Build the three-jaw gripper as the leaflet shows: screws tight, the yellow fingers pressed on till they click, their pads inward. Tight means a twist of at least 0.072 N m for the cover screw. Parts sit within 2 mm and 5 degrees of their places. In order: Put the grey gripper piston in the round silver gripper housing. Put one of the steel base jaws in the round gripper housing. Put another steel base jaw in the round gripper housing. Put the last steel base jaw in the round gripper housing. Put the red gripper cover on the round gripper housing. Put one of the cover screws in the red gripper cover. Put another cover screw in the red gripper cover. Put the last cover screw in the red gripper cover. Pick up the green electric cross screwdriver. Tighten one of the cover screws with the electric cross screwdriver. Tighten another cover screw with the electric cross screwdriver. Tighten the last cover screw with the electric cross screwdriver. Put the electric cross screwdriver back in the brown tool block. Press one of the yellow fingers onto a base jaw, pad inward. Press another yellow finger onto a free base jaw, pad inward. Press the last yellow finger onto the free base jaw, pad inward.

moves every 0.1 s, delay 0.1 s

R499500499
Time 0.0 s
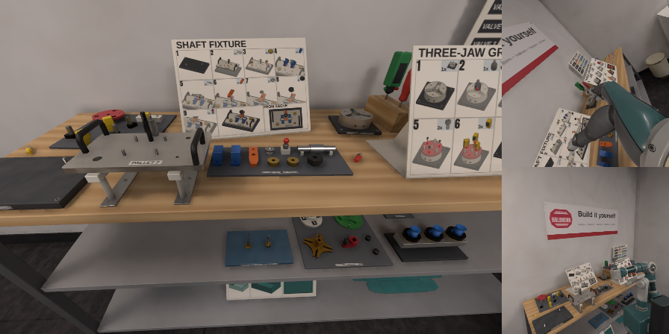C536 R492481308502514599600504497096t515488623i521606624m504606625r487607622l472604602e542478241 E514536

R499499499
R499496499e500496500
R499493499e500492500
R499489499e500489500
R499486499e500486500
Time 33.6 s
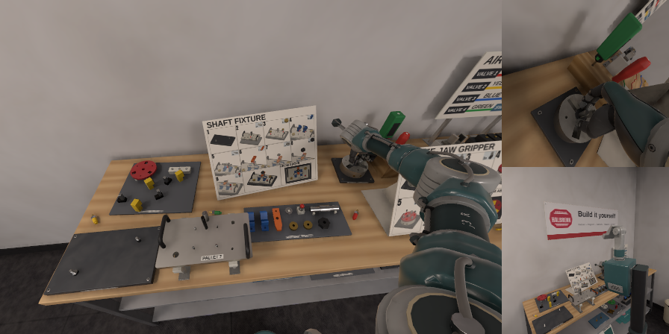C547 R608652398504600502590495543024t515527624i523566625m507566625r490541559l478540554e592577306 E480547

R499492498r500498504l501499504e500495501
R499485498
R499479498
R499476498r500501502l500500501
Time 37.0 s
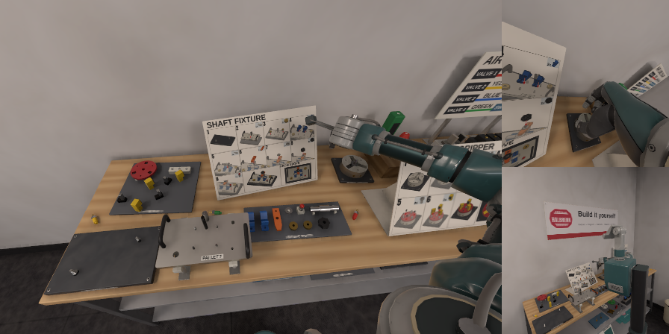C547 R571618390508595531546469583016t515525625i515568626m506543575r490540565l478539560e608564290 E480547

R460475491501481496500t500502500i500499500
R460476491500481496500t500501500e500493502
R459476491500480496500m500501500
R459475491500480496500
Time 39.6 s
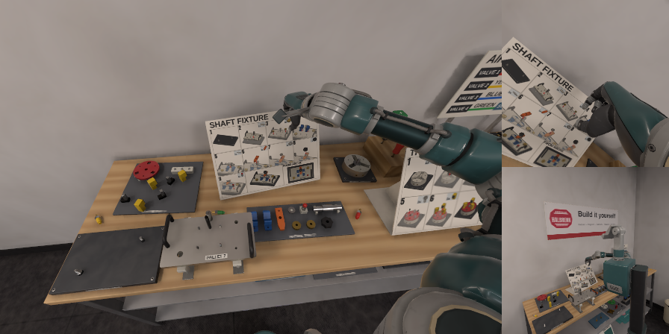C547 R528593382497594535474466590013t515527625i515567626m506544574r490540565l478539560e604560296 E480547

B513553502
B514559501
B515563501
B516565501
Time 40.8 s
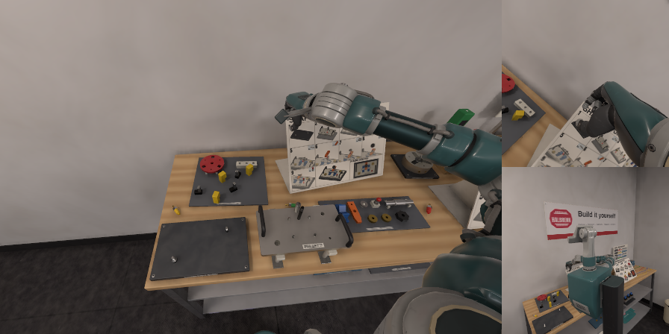C547 R530593382498594535474466590013t515527625i515567626m506544574r490540565l478539560e607560295 E480547

R500499499500500500500
hold
hold
hold
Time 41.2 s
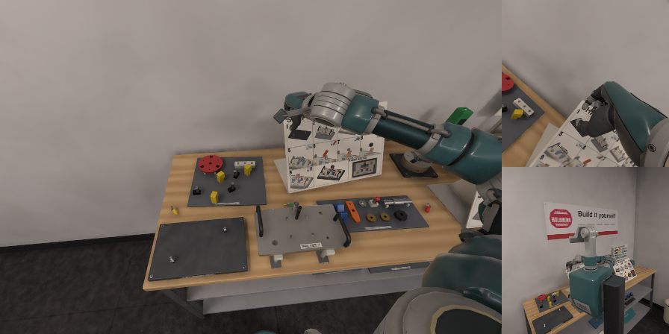C547 R529593382498594534474466591013t515527625i515567626m506544574r490540565l478539560e604560295 E480547

hold
hold
hold
R491501497500496499500
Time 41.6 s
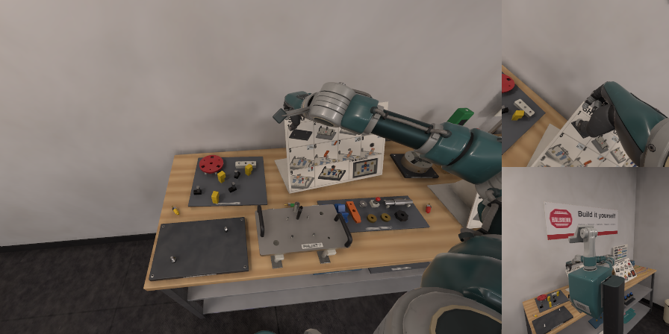C547 R529593382498594535474466590013t515527625i515567626m506544574r490540565l478539560e605560296 E480547

R481502495501492498500
R473503494501488497500
R468504492501485497500
R460505491501481496500
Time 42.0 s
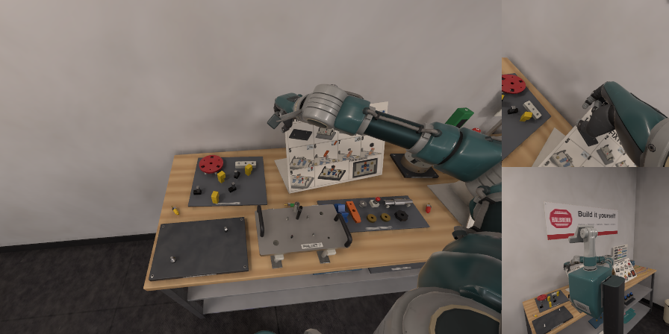C547 R520594381496594535462466586013t515527625i515567626m506544574r490540565l478539560e603561298 E480547

R453506489501477496500
R450507489501476495500
R450508489501476495500e480500520
R450512490500476495500e476500522
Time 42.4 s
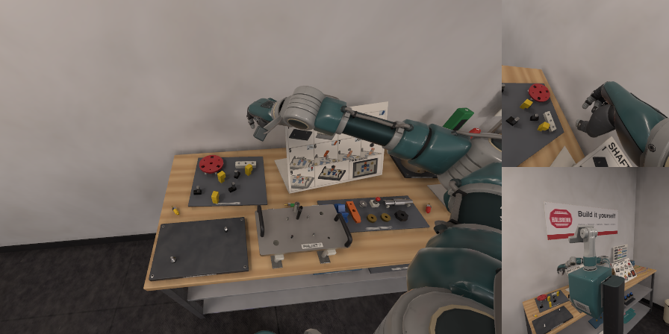C547 R498598376491594533431470565013t515527625i515567626m506544574r490540565l478539560e594563307 E480547

R453517491498477495500
R457526491496479495500
R461531492495481495500
R464536493494483495500
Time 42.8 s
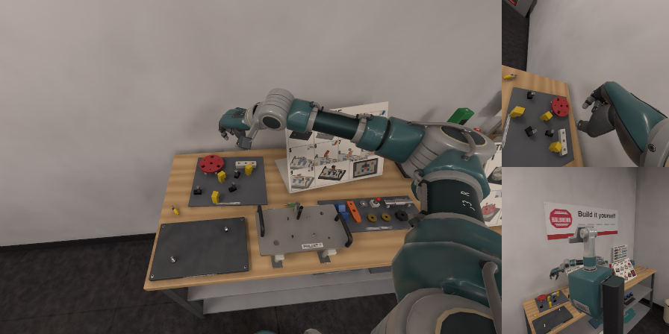C547 R482606373489596527413478544013t515527625i515567626m506544574r490540565l478539560e585564314 E480547

R464536493493483495500
R464537493493483494500
R464537493493483494500
R464537493493483494500
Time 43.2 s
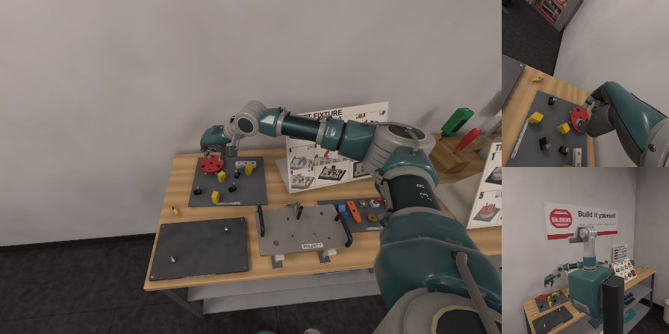C547 R467622370492599514403489523013t515527625i515567626m506544574r490540565l478539560e570569322 E480547

R464536493494483495500
R467535493494484495500
R471534494495486495500
R479529496497490497500e462512500
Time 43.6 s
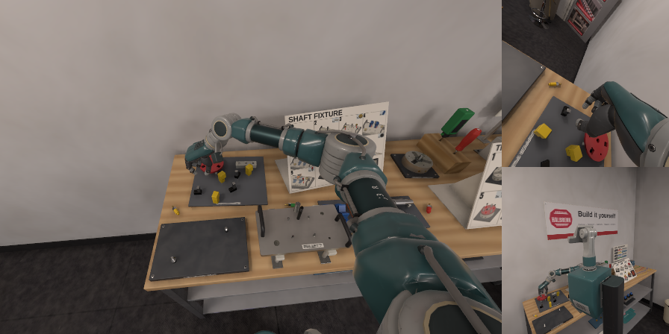C547 R452640367499600501400499497013t515527625i515567626m506544574r490540565l478539560e545580326 E480547

R487524496498495498500
R495517498500498499500
R499514498
R500508499
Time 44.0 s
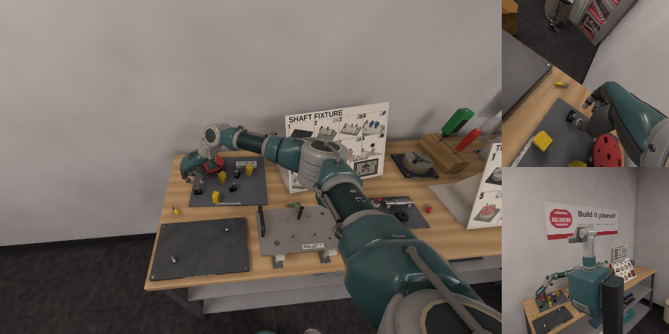C547 R449648367500600500400500492013t515527625i515567626m506544574r490540565l478539560e538583326 E480547

hold
hold
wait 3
R500498499
hold
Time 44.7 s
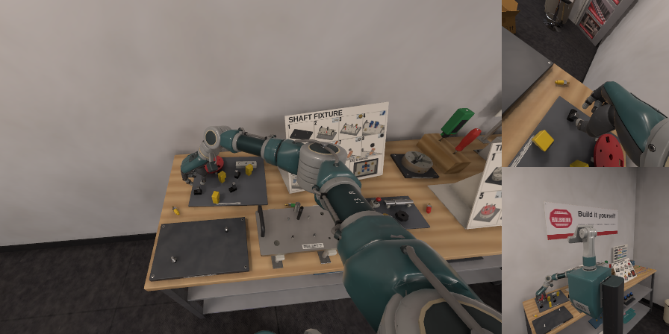C547 R449649367500600500400500492013t515527625i515567626m506544574r490540565l478539560e538584325 E480547

hold
hold
R500505498
R500511498500499500500
R500513498
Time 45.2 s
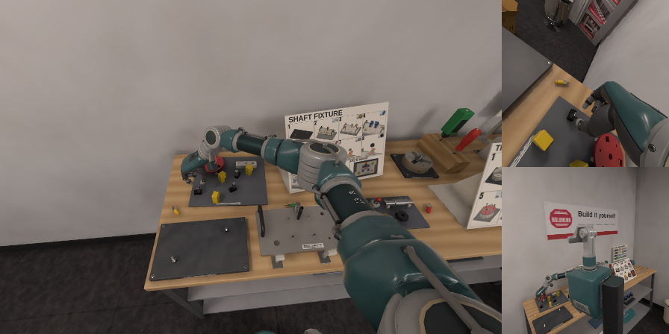C547 R449650367500600500400500492013t515527625i515567626m506544574r490540565l478539560e538584325 E480547

R499512498500499500500
R499509497
R499507498
R500504498
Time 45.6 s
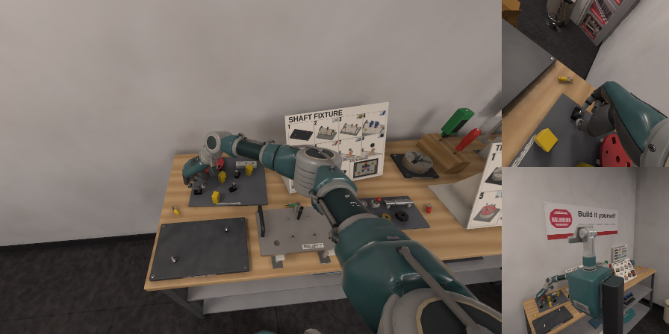C547 R449655367500600499400500491013t515527625i515567626m506544574r490540565l478539560e536587324 E480547

R499503498
R500502499
hold
hold
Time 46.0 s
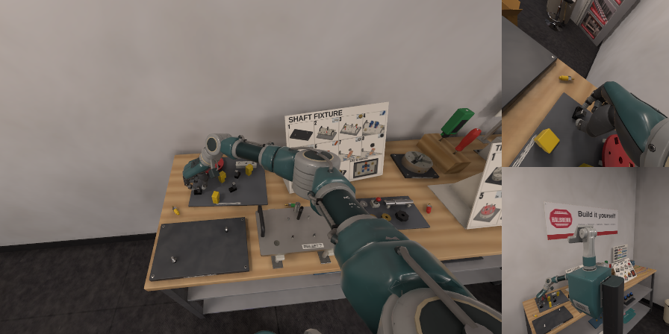C547 R449657367500600499400500491013t515527625i515567626m506544574r490540565l478539560e536588324 E480547

Rt500504500i500496500
Rt500506500i500494500
Rt500506500i500494500
Rt500506500i501494500
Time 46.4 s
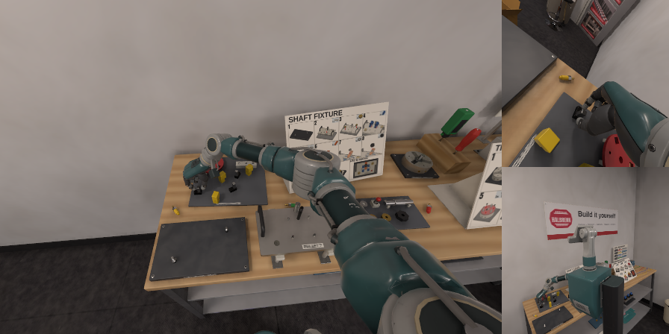C547 R449657367500600500400500491007t515531625i516563626m506544574r490540565l478539560e536588324 E480547

Rt500505500i501494500
Rt500505500i501494500
Rt500506500i500493500
Rt500504498i500495498
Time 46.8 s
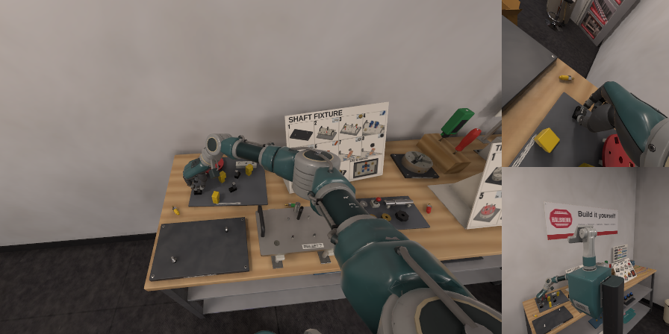C547 R449657367500600500400500491000t515535625i516558626m506544574r490540565l478539560e536588324 E480547

Rt500508496i501491496m500500498r500500498l501500498
Rt501513495i502488495m500500497r500500497
R499499498m500500497l501500497
R499497498m500500497r500500497l501500497
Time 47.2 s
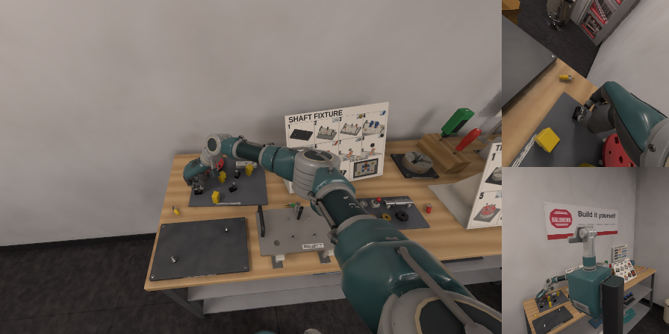C547 R449657367500600499400500491000t515536624i516556626m506544572r491540563l479539558e536588324 E480547

R499495498m500500497r500500497
R500493499t501511496m500500497l500500498
R500490498m500500497r500500497l500500498
R499486498500499500500
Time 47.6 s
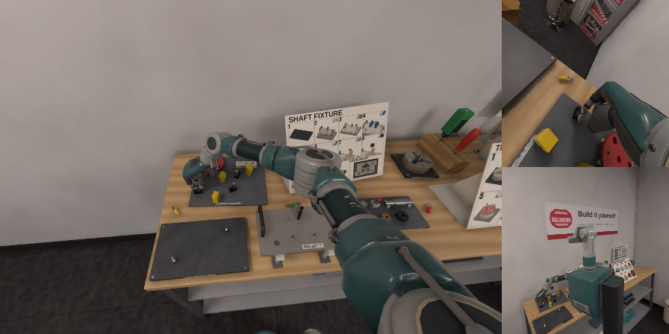C547 R449654367500600500400500491000t515537624i516557626m506544568r491540560l479539555e537587324 E480547

R499483498t502511497m500500497r499501497l500501498
R499481499
R500482499
R500485498m500500497r500501499l500501498e502490503
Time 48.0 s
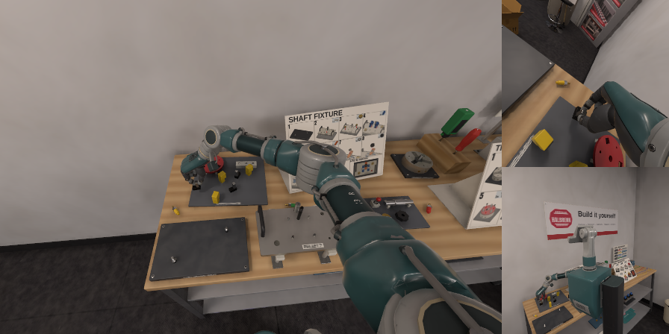C547 R449648367500600500401500490000t515536624i516556626m506544565r490540558l479540553e538584325 E480547

R500488498
hold
R499498498m500501499r500502499l500501499
hold
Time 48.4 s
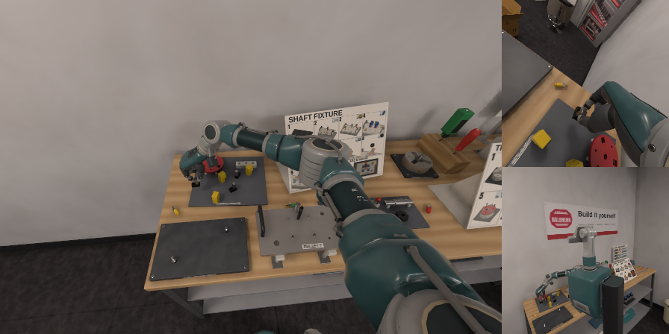C547 R449644367500600500401500490000t515537624i516556626m506545563r490541557l478541551e539581326 E480547

hold
R500490498
R500481498
R502472499501501500500
R507469499501503501500
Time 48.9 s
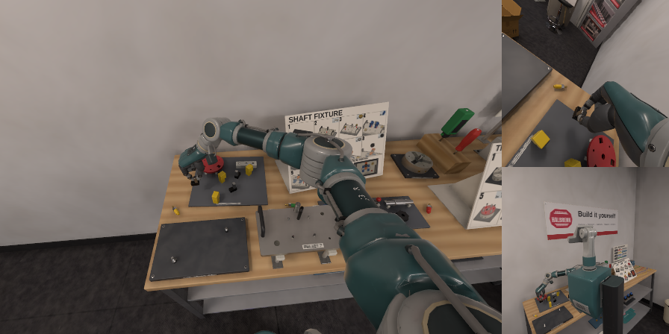C547 R449641367500600500401500490000t515537624i516556626m506546563r490543556l478542551e540580327 E480547

R520466500504509503500
R534467500506515504500
R544470501507518505500e559482491
R546473500507519506500e558482486
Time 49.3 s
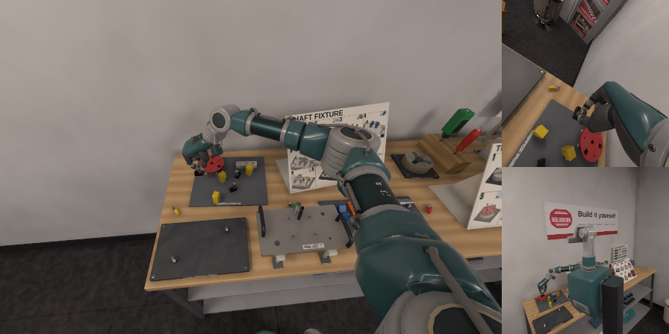C547 R457627367497600505400497502000t515537624i516557626m506546563r490543556l478542551e554573326 E480547

R545474500507519506500
R545475500508519506500
R545475500508520506500
R546475500507520506500
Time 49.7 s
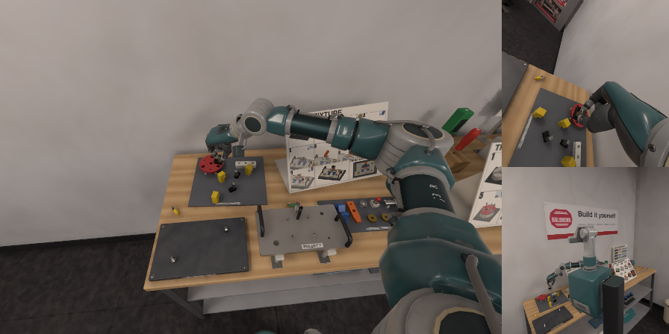C547 R476616369491598518405486529000t515537624i516556626m506546563r490543556l478542551e578566319 E480547

R546476500506520506500
R546478501506520506500
R547482501504521505500
R549485502501522504500
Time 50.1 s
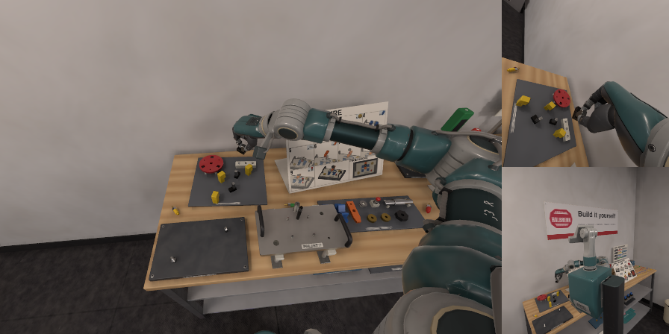C547 R496606370489595531419474553000t515537624i516556626m506546563r490543556l478542551e595564306 E480547

R549486502500522503500
R549487502500522503500
R549488502499522504500
R549488502499521504500
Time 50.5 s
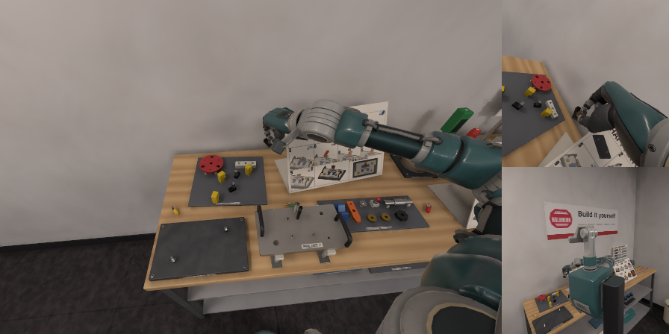C547 R517600372495594535442469575000t515537624i516556626m506546563r490543556l478542551e605561294 E480547

R546488502499520503500
R540489502500518502500
R532491502500514502500
R524493501500511502500
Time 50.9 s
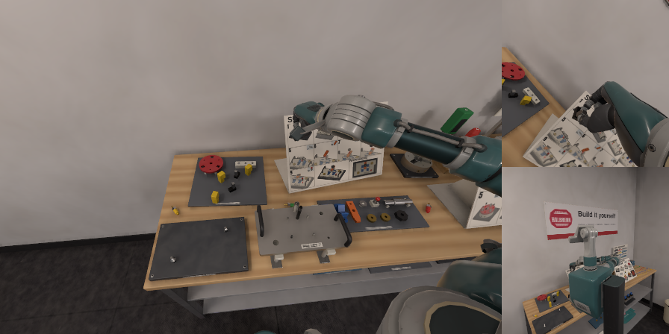C547 R537596374500594534468467589000t515537624i516556626m506546563r490543556l478542551e611558285 E480547

R513496499
hold
R499499498500500499500
R498499499
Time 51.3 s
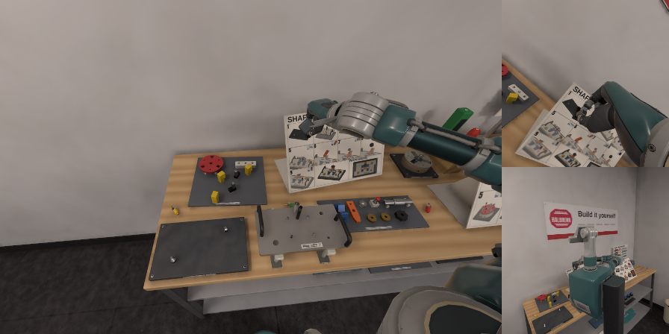C547 R544594374501594534478467592000t515537624i516556626m506546563r490543556l478542551e613557282 E480547

hold
B500499500
B498495502
B496489504
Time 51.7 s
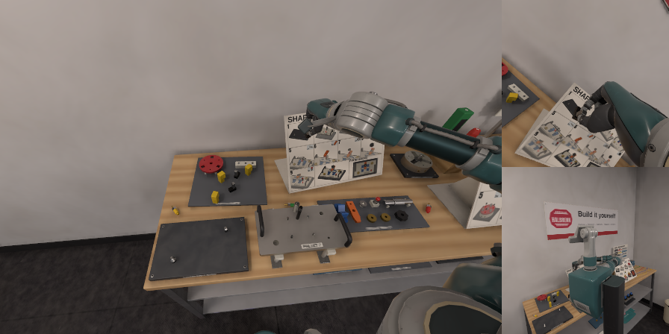C547 R544594374502594534478467592000t515537624i516556626m506546563r490543556l478542551e613557282 E480547

B492480507
B489472509
B487465512
B486460513
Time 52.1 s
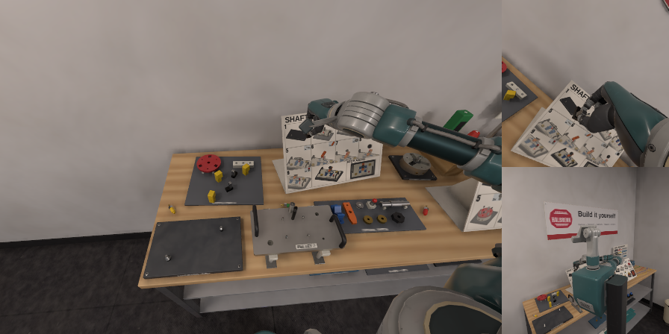C547 R545594374502594534478467592000t515537624i516556626m506546563r490543556l478542551e614557281 E480547

B484457514
B483455515
B484455515
B485457515
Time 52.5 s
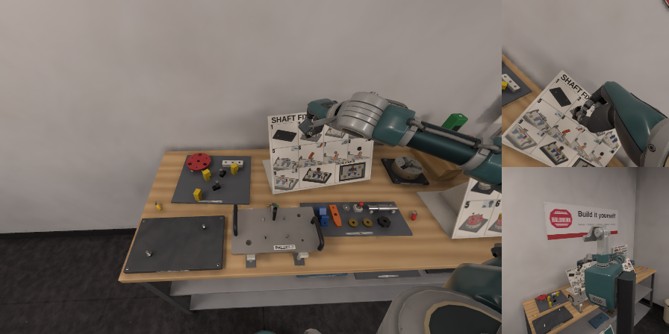C547 R544594374502594534478467592000t515537624i516556626m506546563r490543556l478542551e613557282 E480547

B485460514
B487465512
B489471510
B492479507
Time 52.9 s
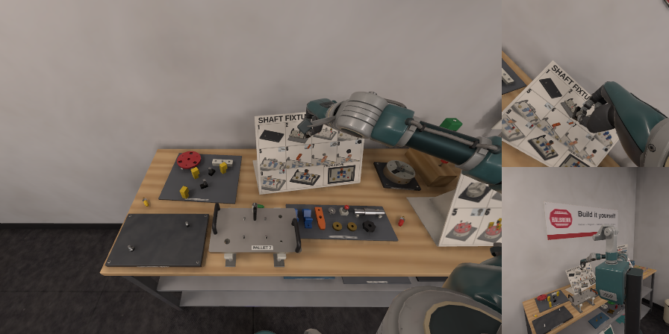C547 R543594374502594534478467592000t515537624i516556626m506546563r490543556l478542551e612557282 E480547

B495486505
hold
hold
hold
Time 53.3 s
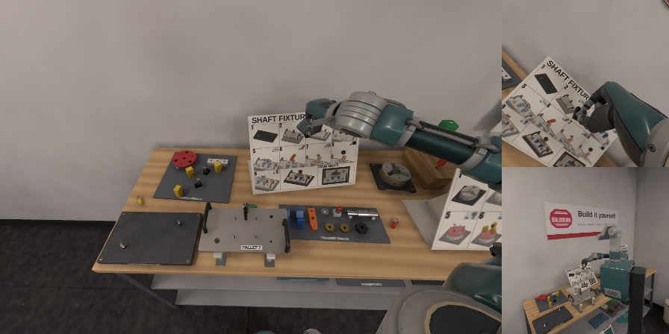C547 R543594374502594534478467592000t515537624i516556626m506546563r490543556l478542551e612557283 E480547

hold
hold
hold
hold
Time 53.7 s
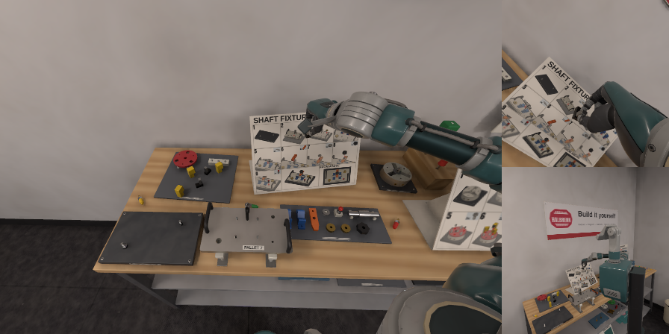C547 R544594374502594534478467592000t515537624i516556626m506546563r490543556l478542551e613557282 E480547

hold
hold
R507502499500503500500
R515505499500507501500
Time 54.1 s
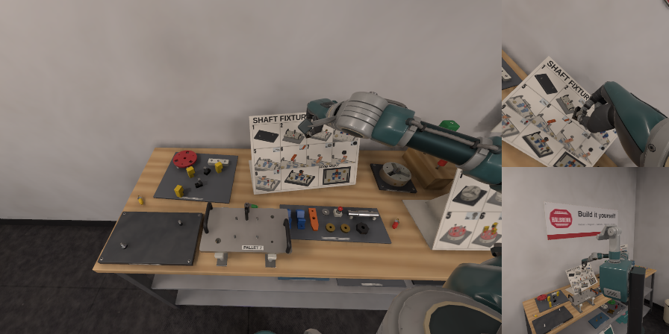C547 R544594374502594534478467592000t515537624i516556626m506546563r490543556l478542551e613557282 E480547

R523508500501510502500
R527510501501511502500
R535513502501514502500
R541516502501517503500
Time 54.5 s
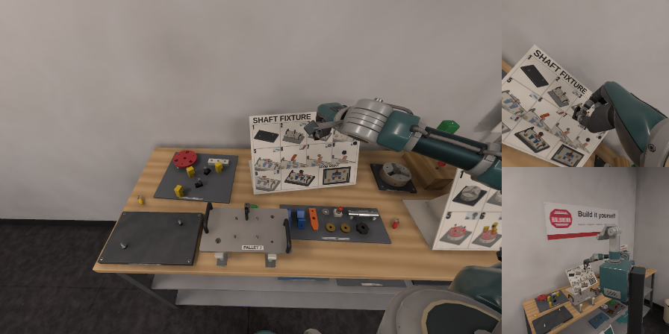C547 R553598375504594534490466594000t515537624i516556626m506546563r490543556l478542551e615556278 E480547

R544517502501519503500
R544517502502520503500
R544516503502520504500
R544517502502519504500
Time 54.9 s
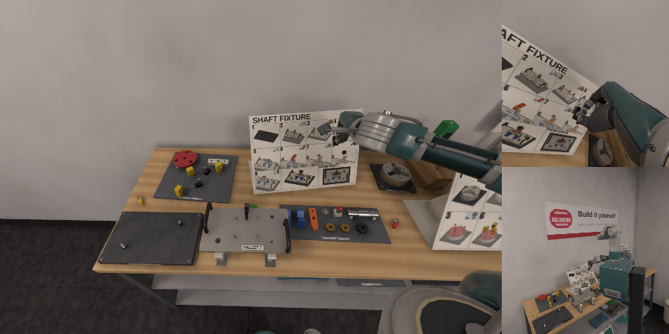C547 R571605377509594534517465592000t515537624i516556626m506546563r490543556l478542551e616555274 E480547

R545517502502520503500
R545517502502520503500
R544516503502519504500
R544516503502519504500
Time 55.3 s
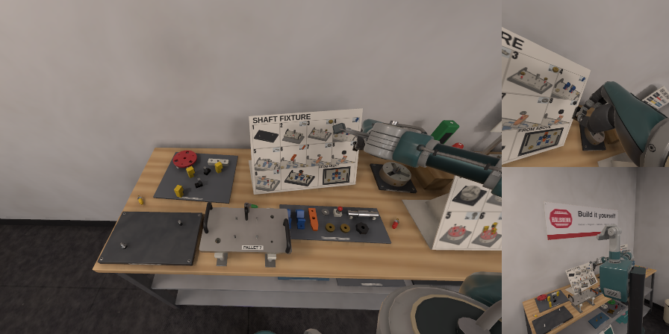C547 R593613379513593533547464581000t515537624i516556626m506546563r490543556l478542551e616554273 E480547

R544517502502520504500
R544517502500520504500
R544516503497520506500
R544515504494519508500
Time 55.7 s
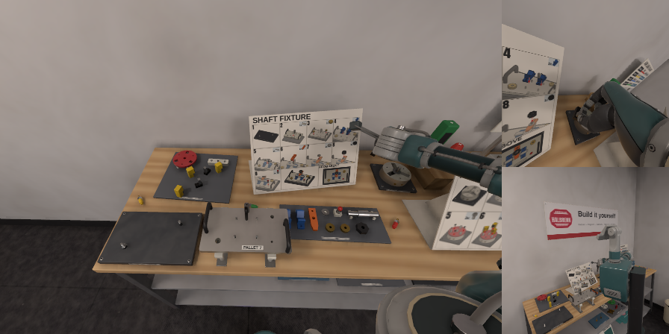C547 R610620380516594531568467566000t515537624i516556626m506546563r490543556l478542551e616556275 E480547

R542514505490518510500
R540514504488517512500
R538517504489516512500
R535521503490515510500
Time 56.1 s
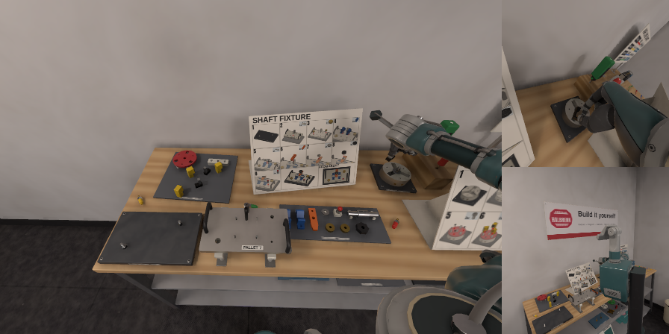C547 R628628382508599514587486548000t515537624i516556626m506546563r490543556l478542551e612560282 E480547

R522524501493510507500e484513526
R509525500497505503500e487509520
R502520499e491507512
R500516497e494508509
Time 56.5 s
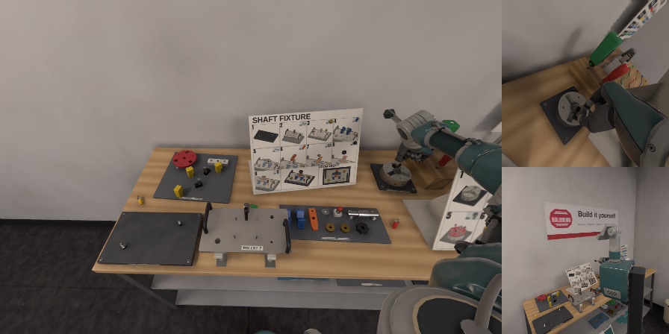C547 R638638382498600503594501535000t515537624i516556626m506546563r490543556l478542551e607564291 E480547

R500511497e496508505
R499508498
R499504499
hold
